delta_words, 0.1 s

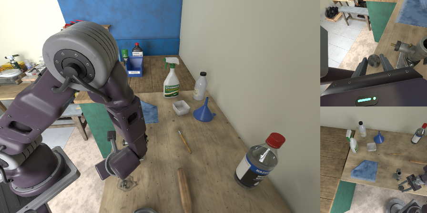R -191 502 299, -41 77 49, 77 0 64, 44. Camera 539, 0 61 79, 100 0 0

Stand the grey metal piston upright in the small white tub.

R right 0 close 42
